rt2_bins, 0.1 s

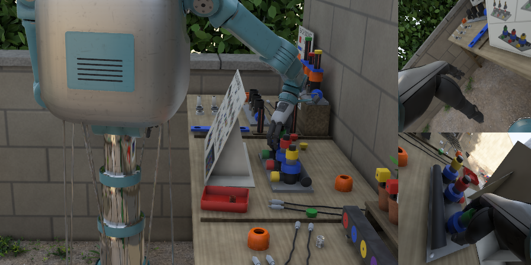R 294 -478 71, 0 1 -100, -86 51 0, 55, tips 15 11 124, 21 82 126, 4 80 126. L 282 -35 94, 0 0 -100, -100 0 0, 96, tips 15 12 123, 21 -106 124, 4 -106 125. Base. Camera -1495 -416 670, 94 11 -31, 13 -99 2

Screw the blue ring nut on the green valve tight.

0 128 128 128 129 128 87 164 129 143 126 128 119 126 128 123 126 128 128 128 128 128 128 0 128 128 128 128 128 128 128 128 128 128 128 128
